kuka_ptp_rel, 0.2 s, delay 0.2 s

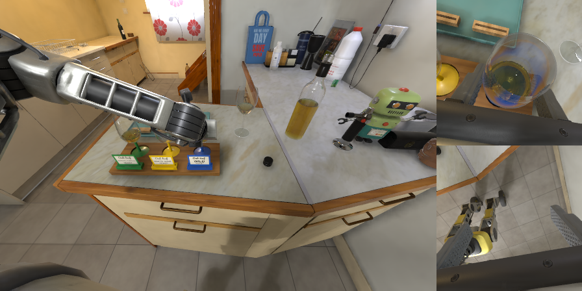R joints 4 136 24 92 -40 109 -161, 311 -346 402, 0 0 -100, 0 -100 0, 110. L joints 106 38 -115 126 -134 80 108, 477 149 100, 69 13 -71, 19 -98 0, 64. Torso joints 479. Base. Head 12 44. Camera 121 17 406, 71 15 -69, 20 -98 0

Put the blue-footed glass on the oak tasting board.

R: PTP_REL {A1 -0.27, A2 -1.87, A3 -1.57, A4 0.70, A5 2.28, A6 -2.19, A7 4.44}
L: PTP_REL {A1 2.02, A2 0.73, A3 1.80, A4 0.57, A5 3.00, A6 0.81, A7 -1.74}
L: GRIP(92.7)
